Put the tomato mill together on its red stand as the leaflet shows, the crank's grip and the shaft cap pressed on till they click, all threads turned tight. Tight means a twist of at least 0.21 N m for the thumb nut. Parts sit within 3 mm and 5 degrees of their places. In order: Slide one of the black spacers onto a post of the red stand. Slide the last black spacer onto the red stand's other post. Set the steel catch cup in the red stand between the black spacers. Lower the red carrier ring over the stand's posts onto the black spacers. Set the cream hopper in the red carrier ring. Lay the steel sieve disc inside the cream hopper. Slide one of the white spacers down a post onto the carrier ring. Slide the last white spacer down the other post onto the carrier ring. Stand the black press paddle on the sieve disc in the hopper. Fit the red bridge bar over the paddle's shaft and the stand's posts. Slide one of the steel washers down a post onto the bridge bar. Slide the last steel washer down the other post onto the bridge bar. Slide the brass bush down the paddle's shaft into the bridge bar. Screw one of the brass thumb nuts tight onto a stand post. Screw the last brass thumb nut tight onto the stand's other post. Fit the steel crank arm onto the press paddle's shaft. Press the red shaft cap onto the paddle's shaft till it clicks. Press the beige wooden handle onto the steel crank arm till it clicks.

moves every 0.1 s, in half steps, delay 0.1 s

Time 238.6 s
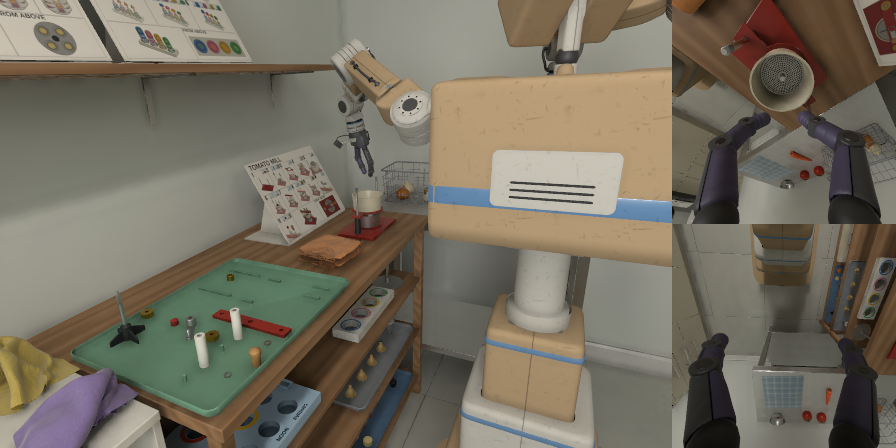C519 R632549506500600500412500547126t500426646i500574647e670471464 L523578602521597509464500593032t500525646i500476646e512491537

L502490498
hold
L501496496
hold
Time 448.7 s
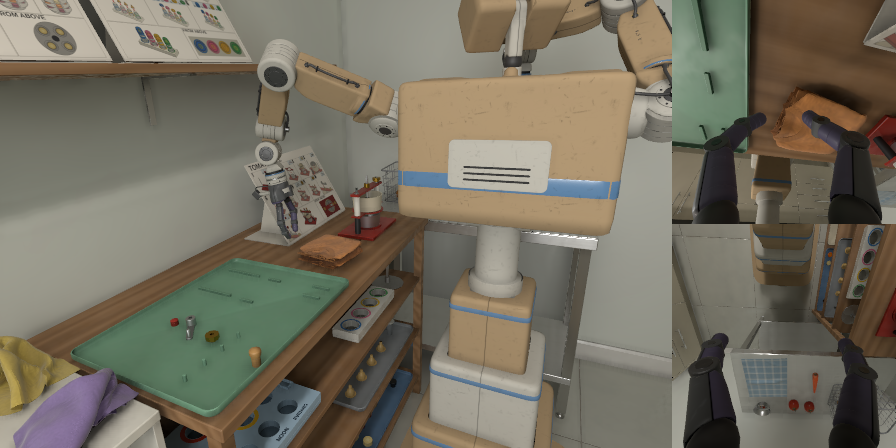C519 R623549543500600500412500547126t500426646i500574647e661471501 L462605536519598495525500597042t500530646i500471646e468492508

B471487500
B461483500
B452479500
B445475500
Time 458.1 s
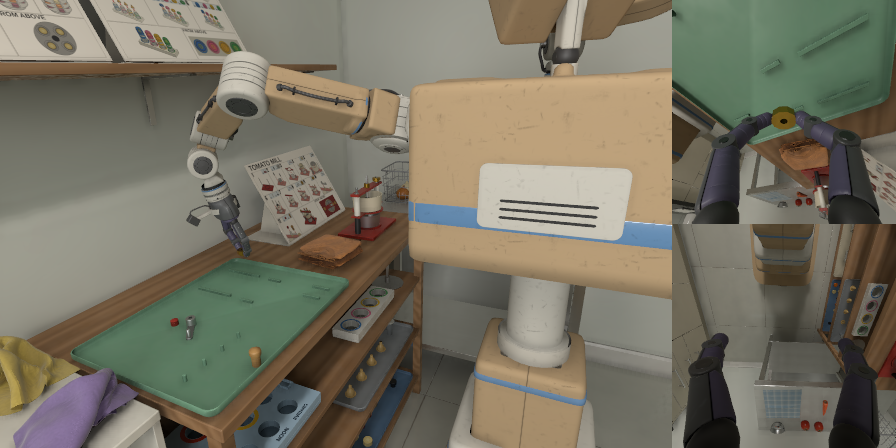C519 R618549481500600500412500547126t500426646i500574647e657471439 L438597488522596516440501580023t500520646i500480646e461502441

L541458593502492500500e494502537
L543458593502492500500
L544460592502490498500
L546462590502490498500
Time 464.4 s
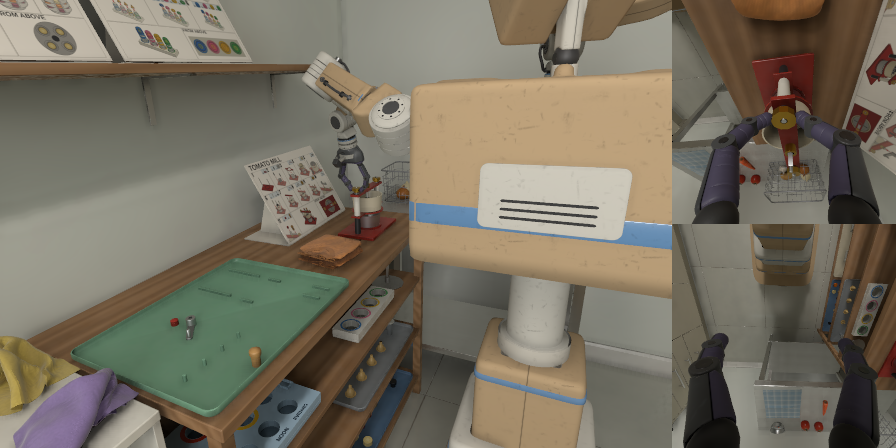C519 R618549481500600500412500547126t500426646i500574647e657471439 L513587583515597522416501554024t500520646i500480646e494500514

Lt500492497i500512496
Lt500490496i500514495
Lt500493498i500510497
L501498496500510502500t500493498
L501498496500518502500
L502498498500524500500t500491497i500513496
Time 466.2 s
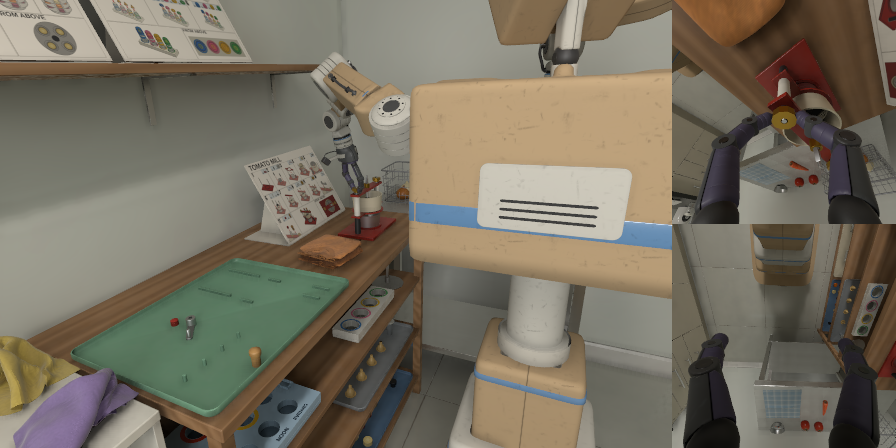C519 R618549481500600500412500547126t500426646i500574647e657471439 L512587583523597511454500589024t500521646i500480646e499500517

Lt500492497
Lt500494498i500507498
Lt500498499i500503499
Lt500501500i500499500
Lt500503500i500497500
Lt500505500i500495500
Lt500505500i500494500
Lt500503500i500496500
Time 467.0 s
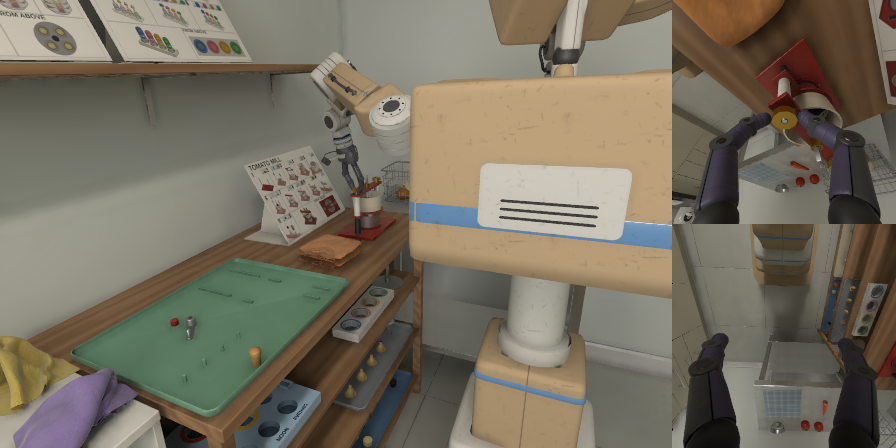C519 R618549481500600500412500547126t500426646i500574647e657471439 L513587583523597512454500589032t500525646i500477646e499500516

hold
L501496496500492500500
L501496496496454503500
L503496495493412507500
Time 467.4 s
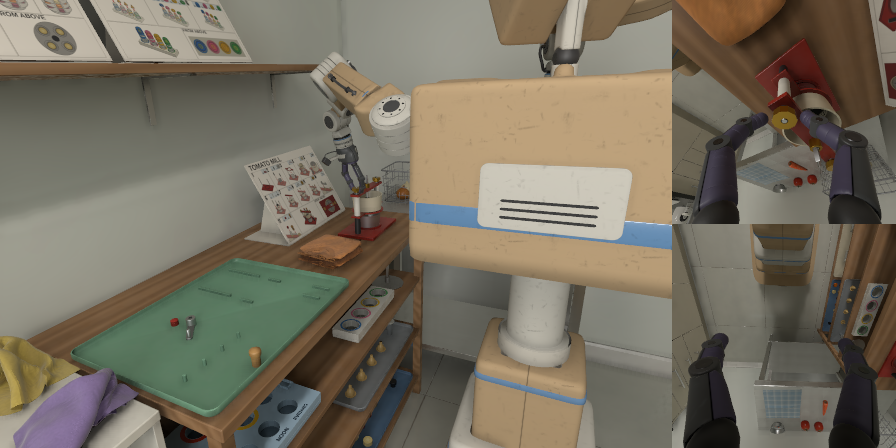C519 R618549481500600500412500547126t500426646i500574647e657471439 L513588583522597513449501586037t500527646i500474646e499500516

L505496495491390509500
L505496495491382507500
L503496495488384504500
L502496498488386502500
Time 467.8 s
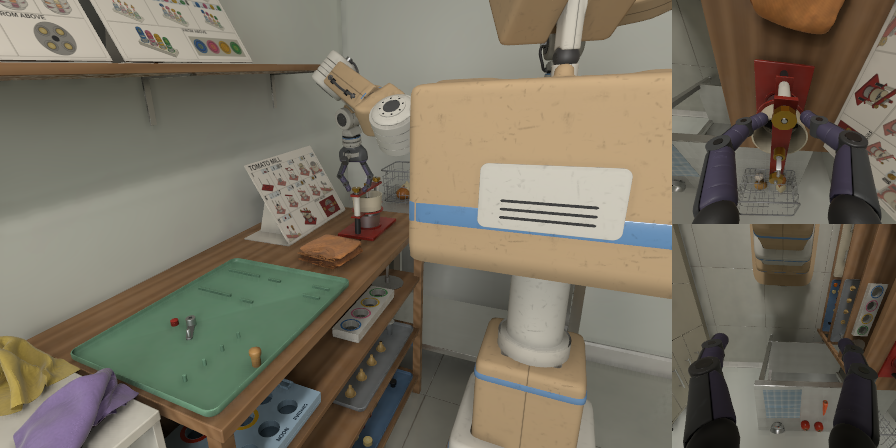C519 R618549481500600500412500547126t500426646i500574647e657471439 L513588583505598517403501524037t500527646i500474646e500500517

L504496497488382500500
L504498497489384496500
L501498496491384493500
L501498496491386491500e560528521
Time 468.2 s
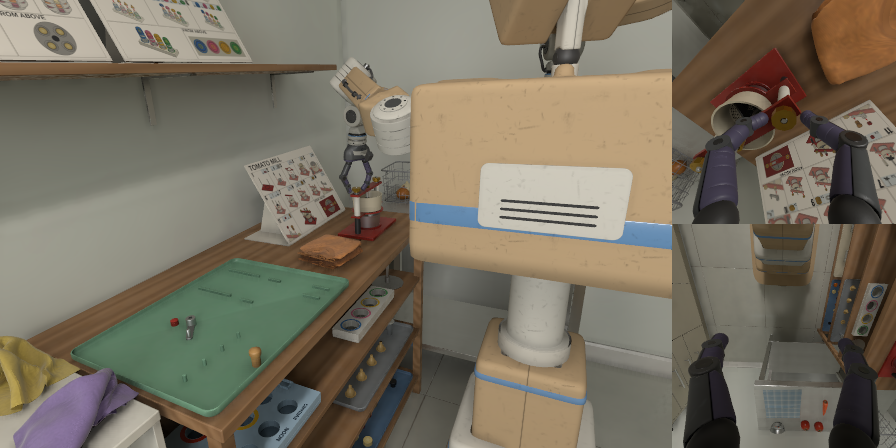C519 R618549481500600500412500547126t500426646i500574647e657471439 L513588583496600508418501443037t500527646i500474646e511504522

L501496496493386491500e543518514
L501494496497394490500e519508505
L499496496499430494500
L499496494500472498500
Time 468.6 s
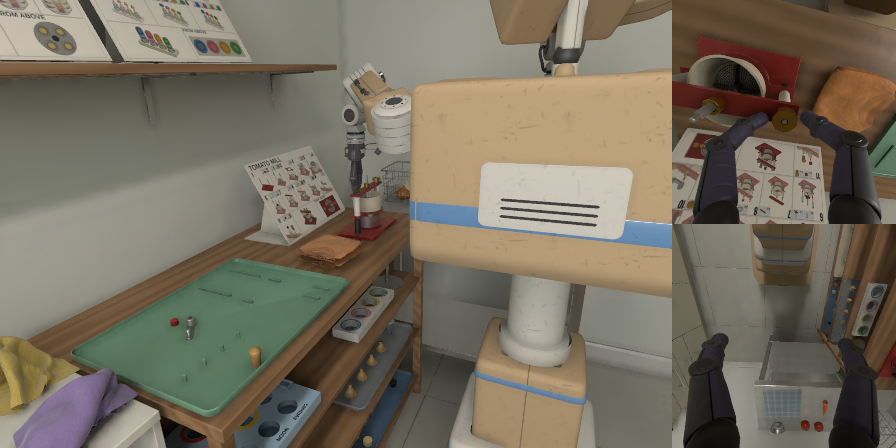C519 R618549481500600500412500547126t500426646i500574647e657471439 L513587583500600500482500402037t500527646i500474646e518507524

hold
hold
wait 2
Lt500495500i500504500
hold
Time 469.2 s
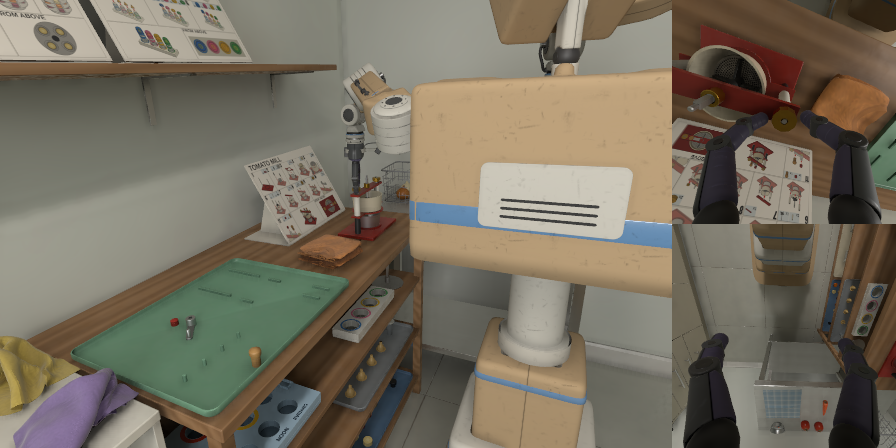C519 R618549481500600500412500547126t500426646i500574647e657471439 L513587583500600500486500401037t500527646i500474646e518507525

Lt500495500i500504500
Lt500495500i500504500
Lt500494500i500504500
Lt500500499i500504500
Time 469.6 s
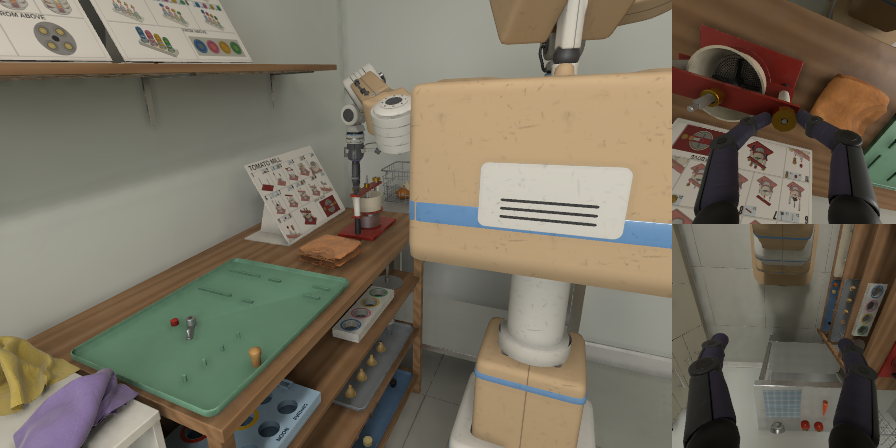C519 R618549481500600500412500547126t500426646i500574647e657471439 L513587583500600500486500401026t500521647i500478646e518507525

Lt500496498i500504499
L501498496t500490496i500513495
Lt500483494i500521492
Lt500482493i500522491
hold
Li500522491
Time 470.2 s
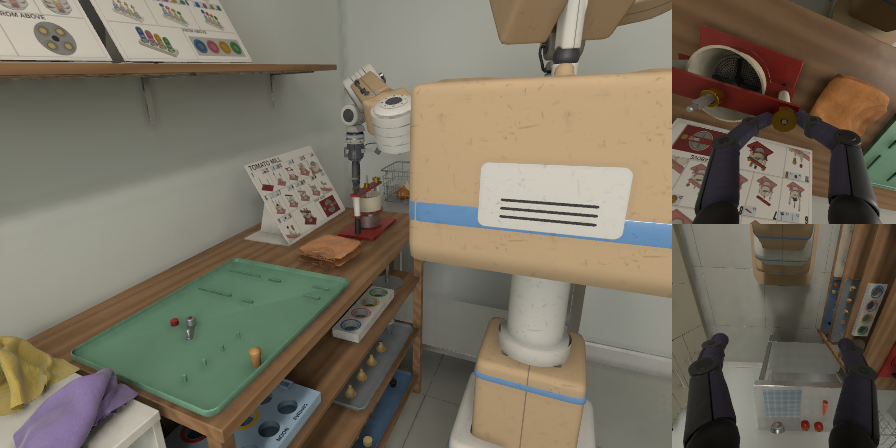C519 R618549481500600500412500547126t500426646i500574647e657471439 L513588583500600500486500401023t500520646i500481646e518507525

L501496496500524500500e497488496
L501496496500568500500
L501496496500602498500
L501496496500610498500
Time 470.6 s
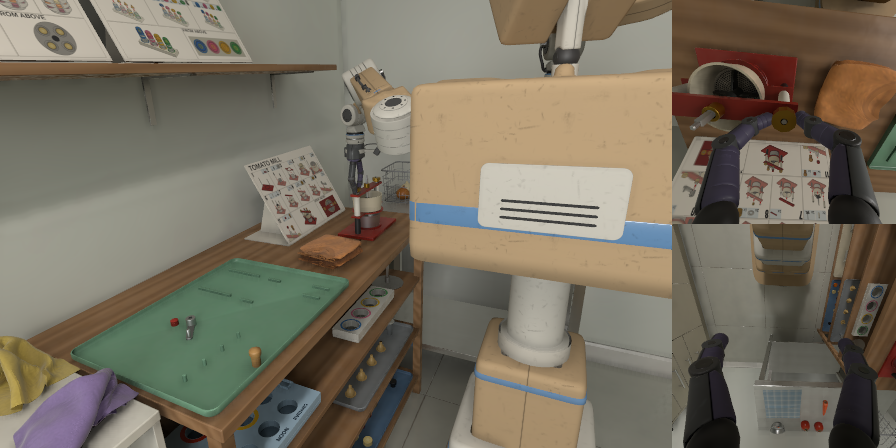C519 R618549481500600500412500547126t500426646i500574647e657471439 L513588583500600500456500410023t500520646i500481646e518504524

L501496496502612500500
L501496496502612500500
L502496498500614500500
L502496498500612500500
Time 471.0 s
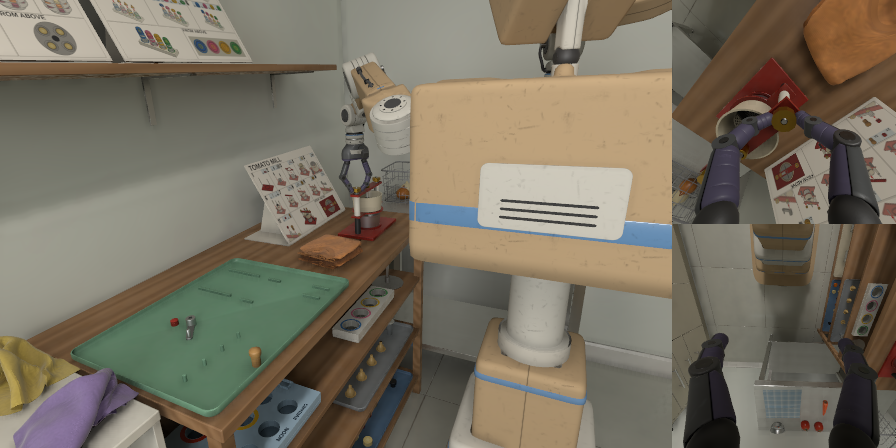C519 R618549481500600500412500547126t500426646i500574647e657471439 L513588583500600500404500471023t500520646i500481646e517500522

L502496498500614500500
L502496498502612500500
L502496498502612500500
L502496498500614500500
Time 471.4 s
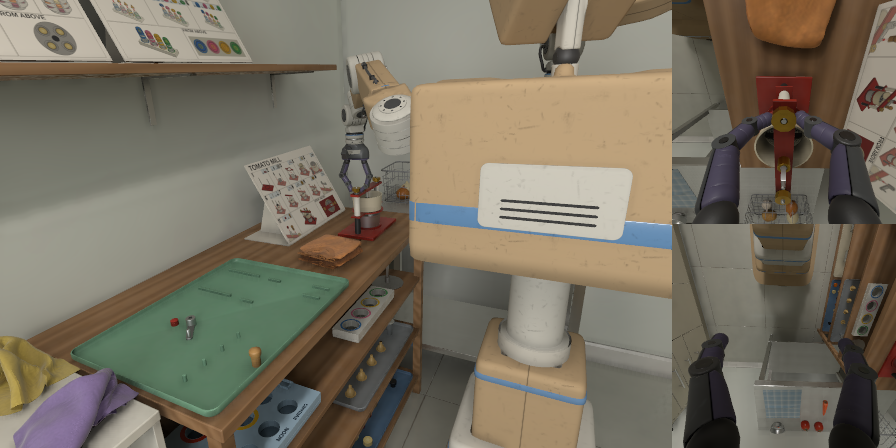C519 R618549481500600500412500547126t500426646i500574647e657471439 L513588583500600500415500552023t500520646i500481646e519499522

L502496498500612500500
L502496498500612500500
L503496495500612500500
L503496495500612500500
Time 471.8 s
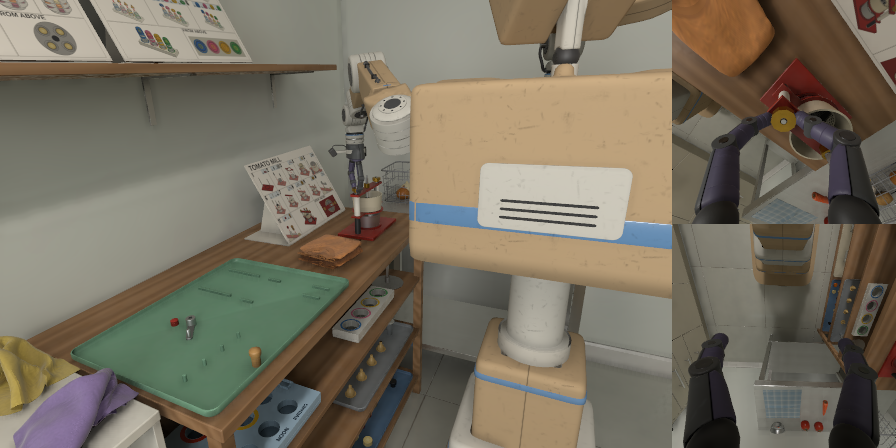C519 R618549481500600500412500547126t500426646i500574647e657471439 L513588583500600499480501598023t500520646i500480646e520498522

L501496496500614498500
L503496495500614498500
L503496495500614500500
L501496496502614500500
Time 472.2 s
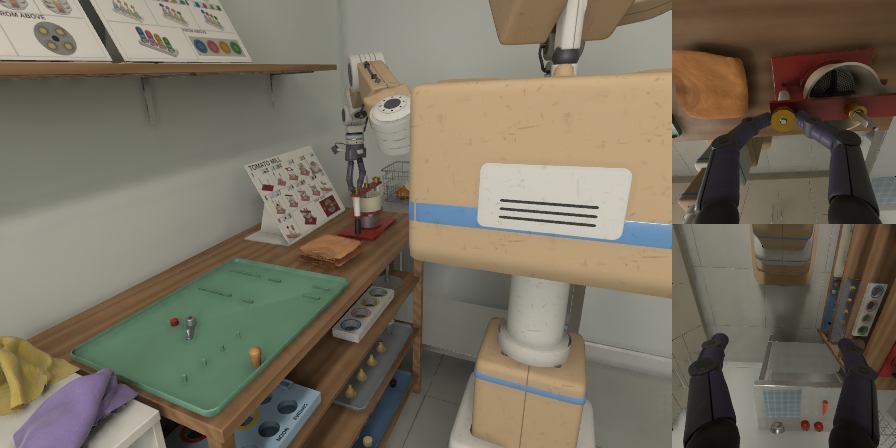C519 R618549481500600500412500547126t500426646i500574647e657471439 L513588583500600499559501581023t500519646i500480646e520498522

L501496496502614500500
L501496496500610500500
L501496496500614500500
L501496496500616500500
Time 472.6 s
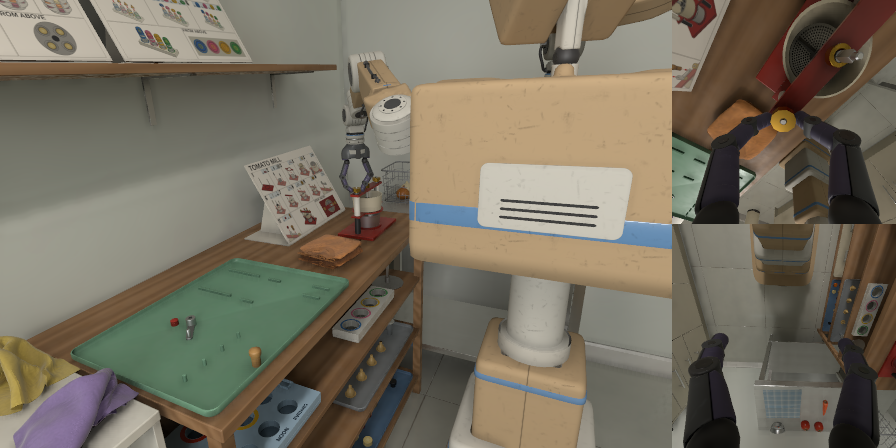C519 R618549481500600500412500547126t500426646i500574647e657471439 L513588583500600500599500512023t500519645i500480646e520498522

L501496496500590500500
L501496496500544500500
hold
hold
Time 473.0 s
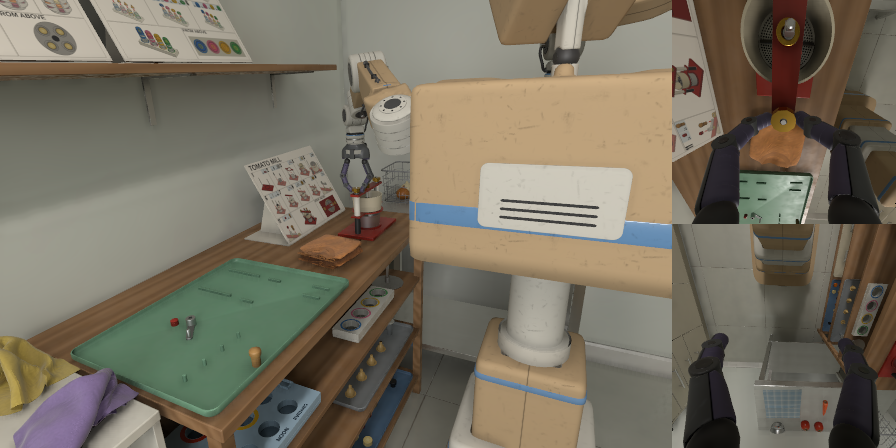C519 R618549481500600500412500547126t500426646i500574647e657471439 L513588583500600500592500461023t500519646i500480646e520498522

L501496496500500500500t500488496i500518493e494512503
Lt500496499i500506498
Lt500501500i500499500
Lt500503500i500497500
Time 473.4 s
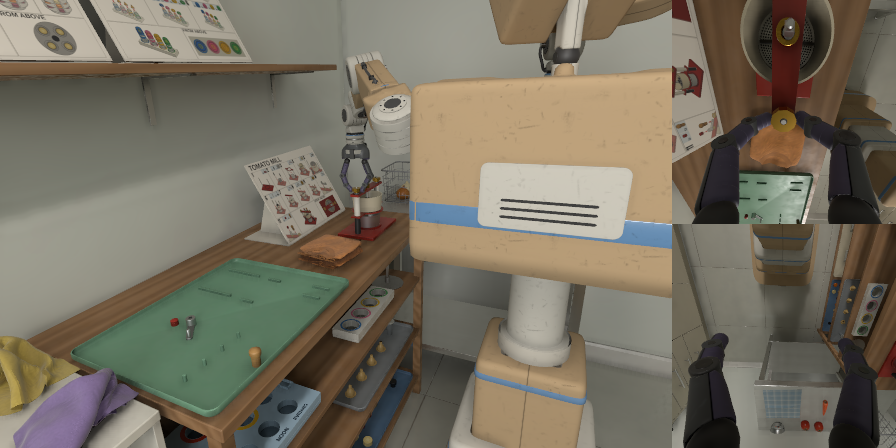C519 R618549481500600500412500547126t500426646i500574647e657471439 L513588583500600500592500461024t500520646i500479646e519499522

Lt500505500i500495500
hold
Lt500503500i500498500
Lt500502500i500499500
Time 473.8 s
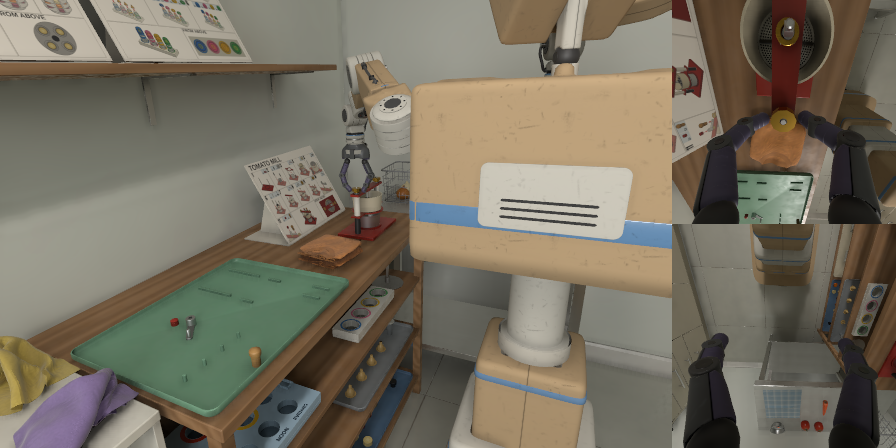C519 R618549481500600500412500547126t500426646i500574647e657471439 L513588583500600500592500461034t500525646i500475646e519499522

L499496496500492500500
L499496496500454500500
L501496496500412500500i500499500
L501496496502390500500
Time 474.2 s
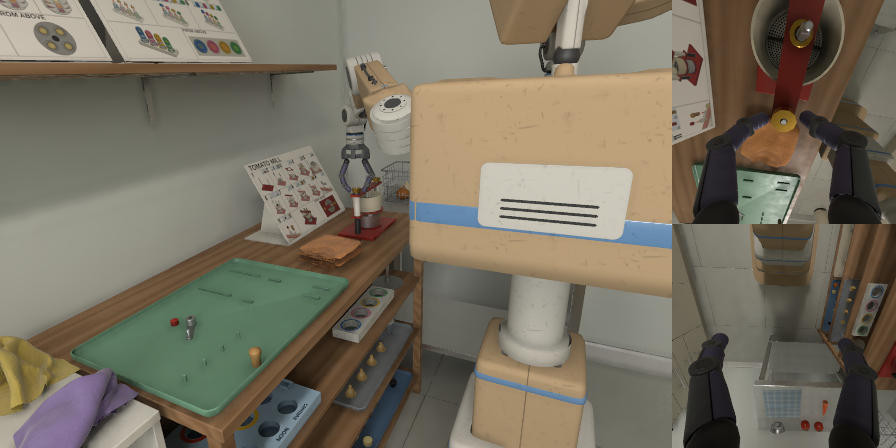C519 R618549481500600500412500547126t500426646i500574647e657471439 L513588583500600500598500482036t500527646i500474646e519499522

L501496496500382502500
L501496494500384500500
L501496494500388500500
L501496494500388500500e508534511
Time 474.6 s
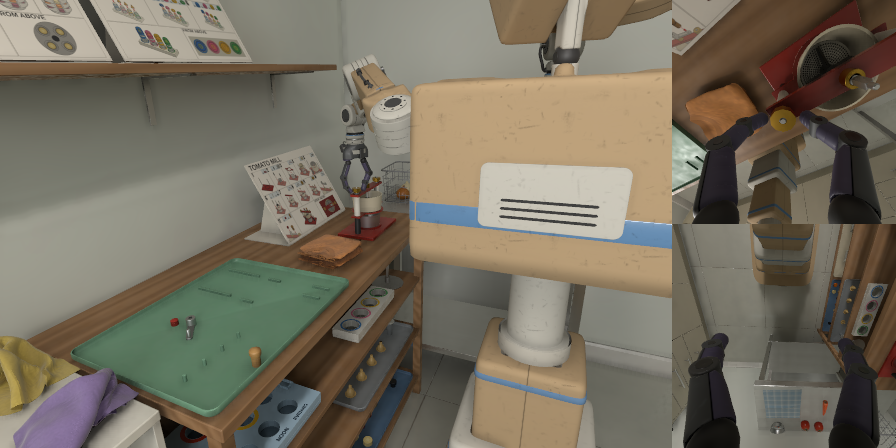C519 R618549481500600500412500547126t500426646i500574647e657471439 L513588583500600500578500562036t500527646i500474646e517501523

L501498496500386502500
L501498494500384500500e511520506
L501496494500386500500e509506503
L499496494500386500500e507506503
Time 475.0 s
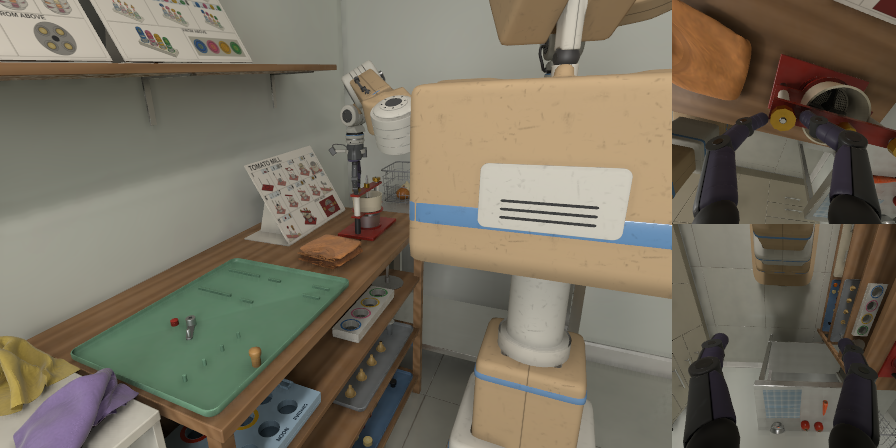C519 R618549481500600500412500547126t500426646i500574647e657471439 L513588583500600500507500600036t500527646i500474646e518506524

L501496496500382500500e509506503
L501496496500386500500e507508503
L501496494500386500500e507508503
L501496494500384500500e505508503
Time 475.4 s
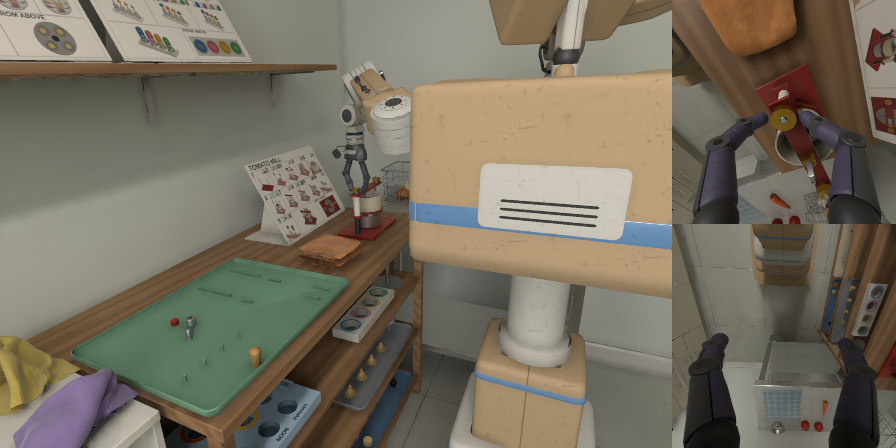C519 R618549481500600500412500547126t500426646i500574647e657471439 L513588583500600500430500571036t500527646i500474646e518505524

L501498494500386500500e505510503
L501496494500382500500e504506501
L501496494500384500500e504504501
L501496496500384500500
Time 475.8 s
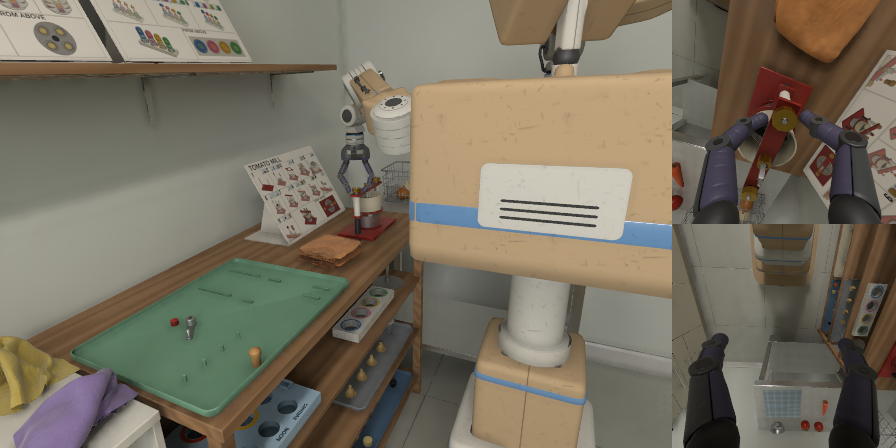C519 R618549481500600500412500547126t500426646i500574647e657471439 L513588583500600500400500496036t500527646i500474646e517505524

L501496496500384500500e505508503
L499498494500384500500
L501496494500384500500e502504502
L501496496502386500500e502504502
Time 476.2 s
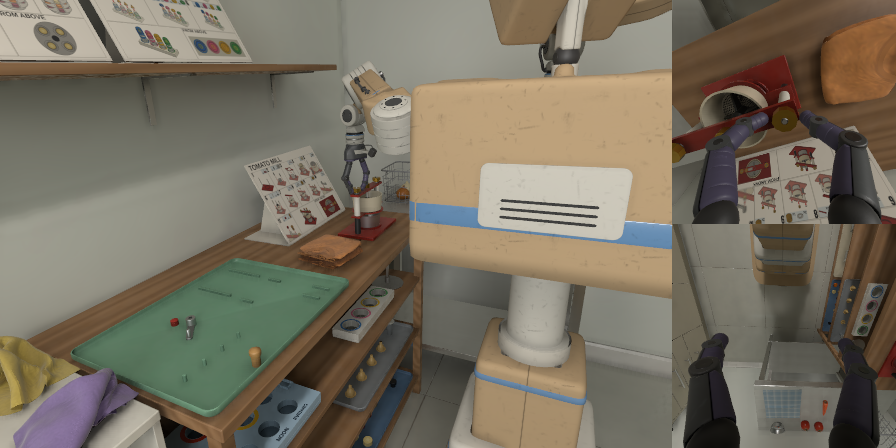C519 R618549481500600500412500547126t500426646i500574647e657471439 L513588583500600500436500423036t500527646i500474646e518506524

L501496496502392500500e504504501
L499496494500430500500
L501496494500472500500
hold
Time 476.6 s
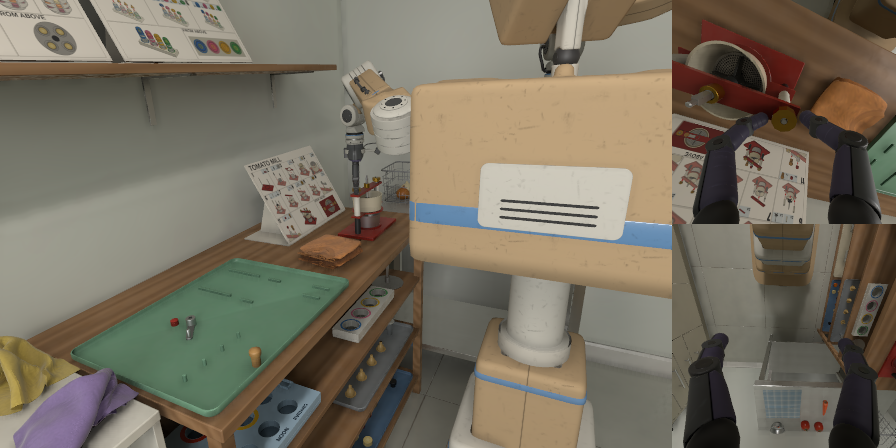C519 R618549481500600500412500547126t500426646i500574647e657471439 L513588583500600500493500400036t500527646i500474646e517506524

hold
Lt500495500i500504500
hold
Lt500495500i500504500
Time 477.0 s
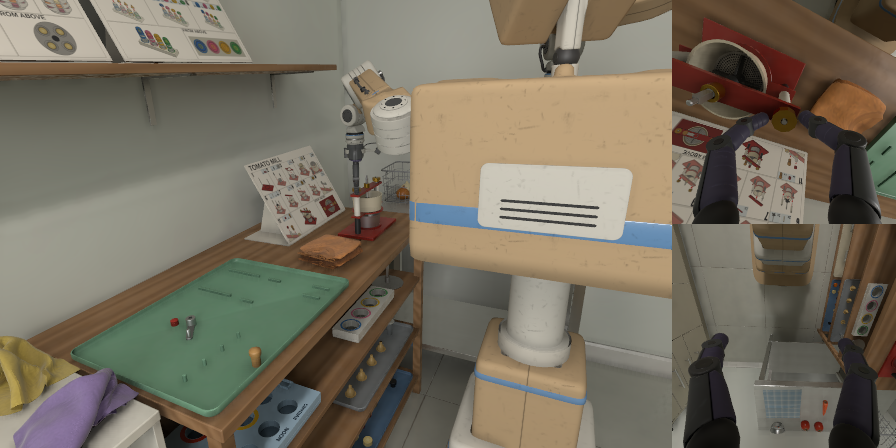C519 R618549481500600500412500547126t500426646i500574647e657471439 L513588583500600500494500400032t500524646i500475646e517506524

Lt500495500i500504500
Lt500501500i500504500
Lt500501500i500504501
Lt500495499i500504499
Lt500488496i500513495
Lt500483494i500521491
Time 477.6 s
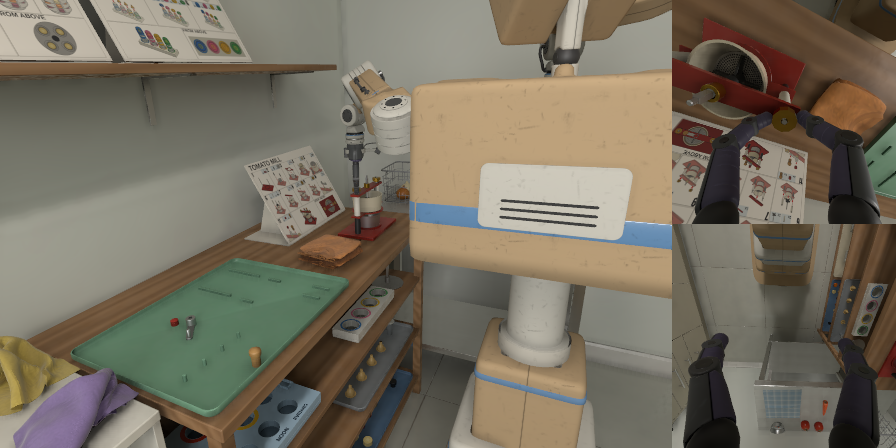C519 R618549481500600500412500547126t500426646i500574647e657471439 L513588583500600500494500400025t500521646i500480647e517506524

Lt500483493i500523490
Lt500482493
hold
L501496496500508500500
L501496496500548500500
L501496496500590500500
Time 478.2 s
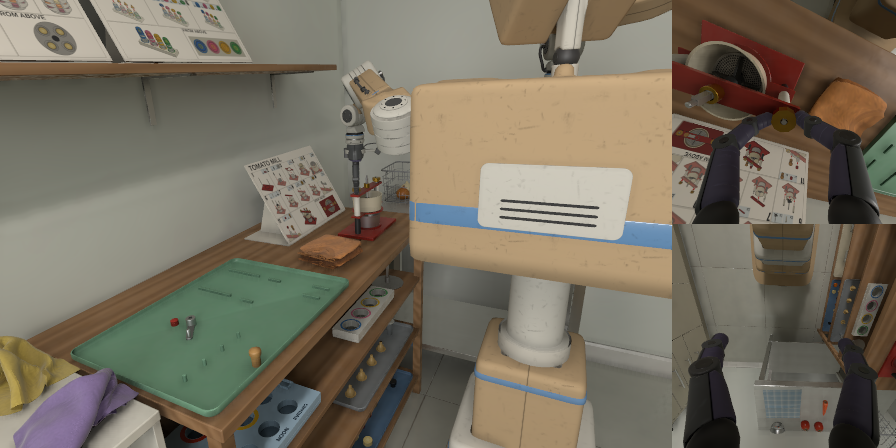C519 R618549481500600500412500547126t500426646i500574647e657471439 L513588583500600500487500401023t500520646i500481646e517506524

L501496496500610500500
L501496496502618500500
L502496498502616500500
L502496498500618500500
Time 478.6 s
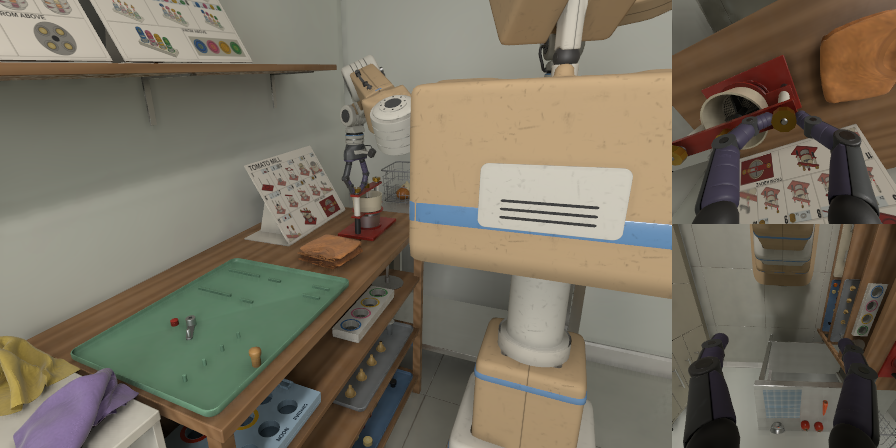C519 R618549481500600500412500547126t500426646i500574647e657471439 L513588583500600500420500440023t500520646i500481646e517502523

L502496498500618500500
L502496498500618500500
L502496498502618500500
L502496498502618500500
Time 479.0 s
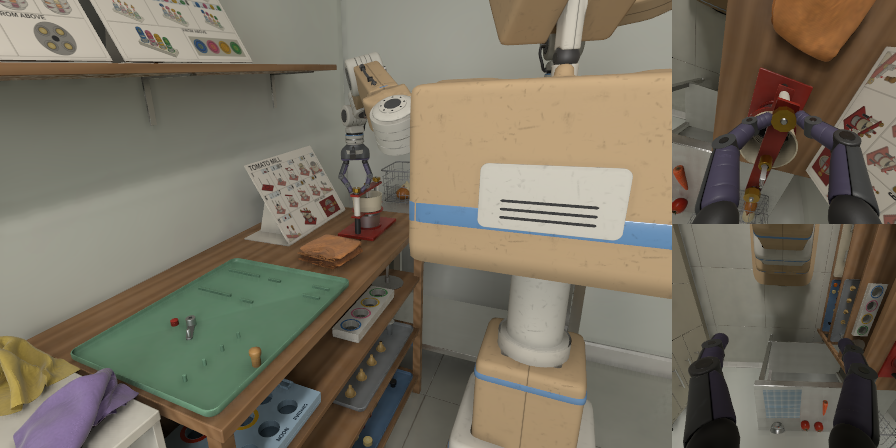C519 R618549481500600500412500547126t500426646i500574647e657471439 L513588583500600499402500521023t500520646i500481646e518500522

L502496498500616500500
L504496497500618500500
L504496497500618500500
L503496495500618500500
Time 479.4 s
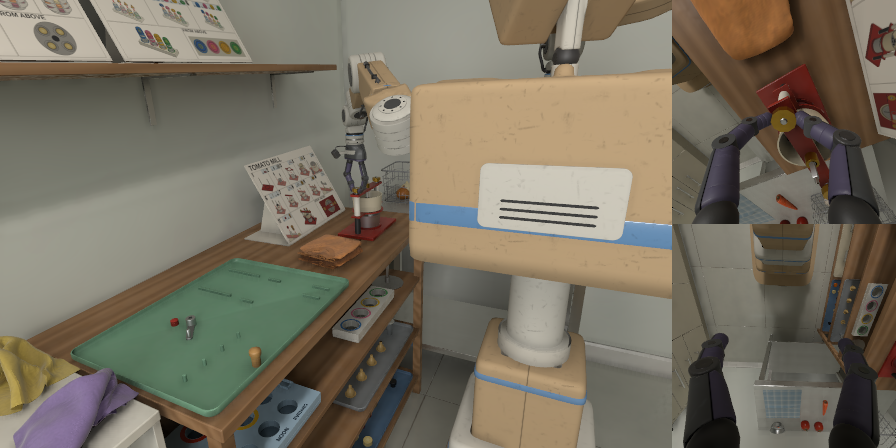C519 R618549481500600500412500547126t500426646i500574647e657471439 L513588583500600499451501587022t500520646i500481646e520499522

L503496495500618500500
L503496495500618500500
L503496495500618500500
L503496495500618498500
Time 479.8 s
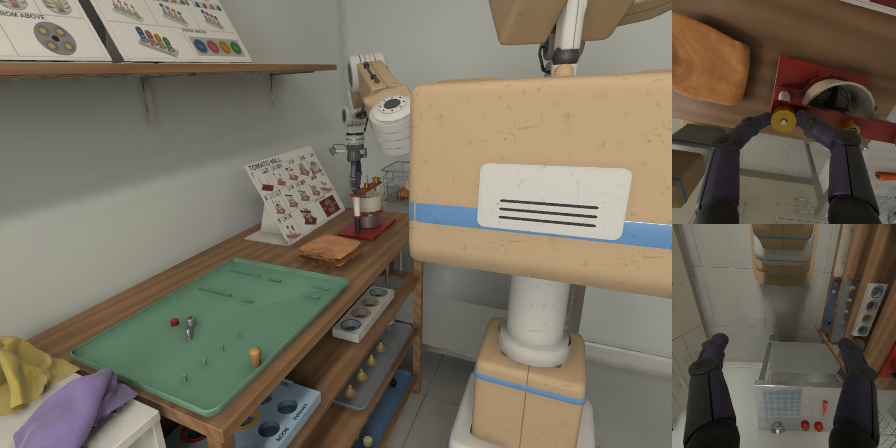C519 R618549481500600500412500547126t500426646i500574647e657471439 L513588583499600499534501594022t500519646i500480646e520498522

L501496496500618498500
L501496496500618500500
L501496494500616500500
L501496494500618500500
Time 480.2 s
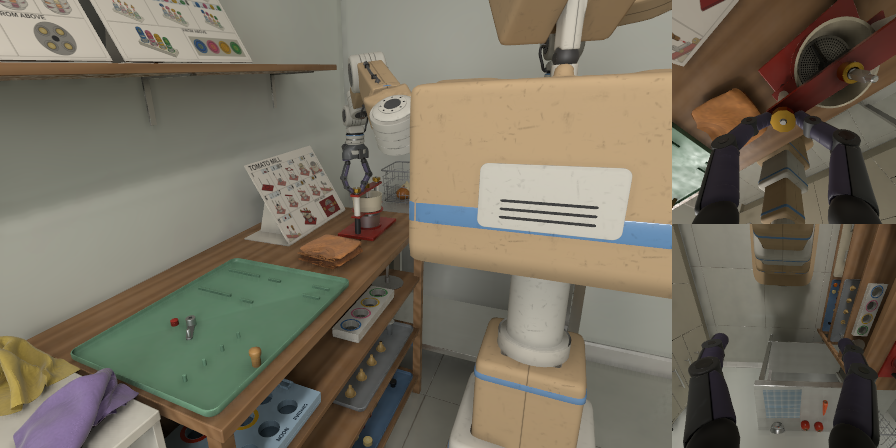C519 R618549481500600500412500547126t500426646i500574647e657471439 L513588583500600500594501535023t500519646i500480646e520498522

L501496496500616500500
L501496496500610500500
L501496496500570500500
hold
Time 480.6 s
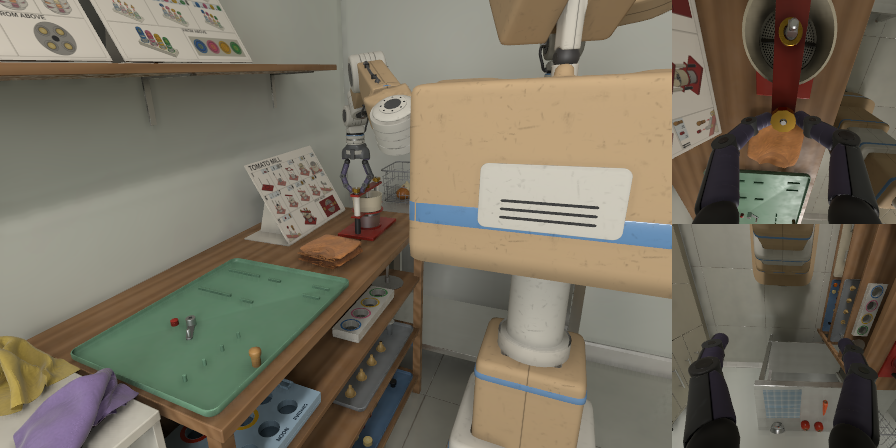C519 R618549481500600500412500547126t500426646i500574647e657471439 L513588583500600500591500458023t500519646i500480646e520498522

L499496496500506500500
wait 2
Lt500488496i500518494
Lt500496499i500506499
Lt500501500i500499500
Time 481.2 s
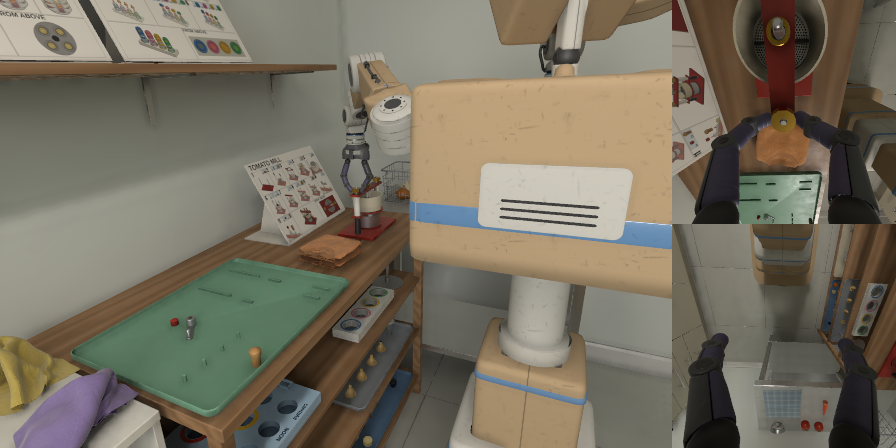C519 R618549481500600500412500547126t500426646i500574647e657471439 L513588583500600500588500453024t500520646i500479646e520498522

Lt500503500i500497500
Lt500504500i500495500
Lt500506500i500494500
Li500497500
Lt500502500
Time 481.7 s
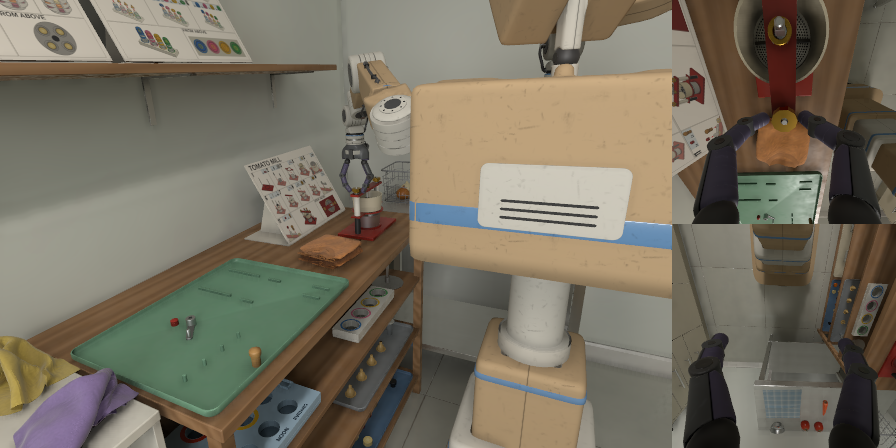C519 R618549481500600500412500547126t500426646i500574647e657471439 L513588583500600500588500453035t500526646i500474647e520498522

L503496495502492500500
L501496496502452500500e493516505
L501496496500410500500
L501496494500390500500
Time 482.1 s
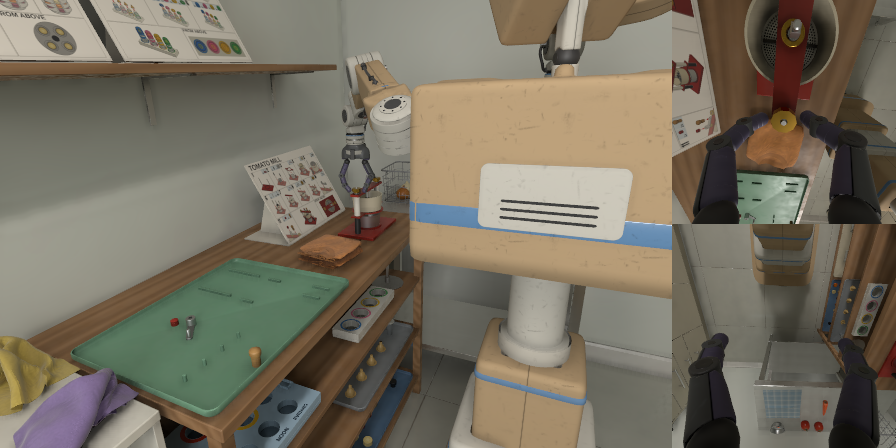C519 R618549481500600500412500547126t500426646i500574647e657471439 L513588583500600500597500474037t500527646i500474646e519499522

L501496496500384500500
L501496496500384500500
L501496496500386500500
L501496494500388500500
